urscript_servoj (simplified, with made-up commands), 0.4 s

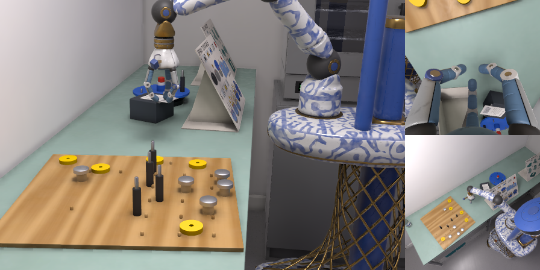R joints -34 37 -14 74 9 70 56, 552 239 160, 0 1 -100, 81 -58 0, 29, tips 0 -22 146, 19 11 146, -19 11 147. Torso joints 583. Base. Camera 256 1681 530, 11 -94 -32, -99 -13 2
servoj([-0.6021, 0.6472, -0.2451, 1.2920, 0.1604, 1.2148, 0.9735])
rq_move(204)
set_thumb([0.000, -0.022, 0.146])
set_index([0.019, 0.011, 0.146])
set_middle([-0.019, 0.011, 0.147])
set_torso([0.583])
set_base([0.000, 0.000, 0.0000])

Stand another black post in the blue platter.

servoj([-0.7451, 0.7153, -0.2094, 1.1777, 0.1530, 1.2557, 1.1224])
rq_move(203)
set_middle([-0.020, 0.012, 0.147])
